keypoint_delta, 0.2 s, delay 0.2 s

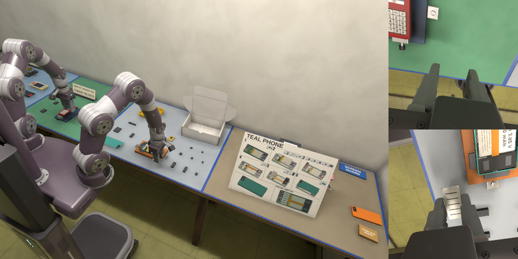R -115 940 813, 0 100 0, 41 0 91, 24. L -655 874 1099, 0 100 -1, 92 0 -40, 40. Base. Camera 1008, 5 67 74, 100 -8 0

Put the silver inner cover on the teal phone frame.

R500500499502500504498500496 L500500499500499500500499500 B499563501
